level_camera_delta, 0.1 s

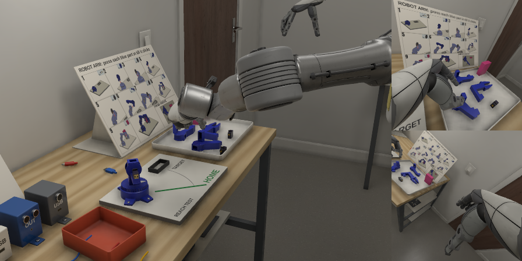R 399 244 1642, 0 100 0, -98 0 21, 104, tips 9 -10 133, 25 112 135, 6 113 135, -11 113 131. L -2 452 1215, 41 70 58, 82 0 -58, 18, tips 15 -27 134, 16 -74 135, 7 -47 80, -11 -44 71. Camera 545, 0 36 93, 100 0 0

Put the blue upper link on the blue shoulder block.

R500500500i500500500m500500500 L501506501500500500501t500500500i500499500m500500500r500500500
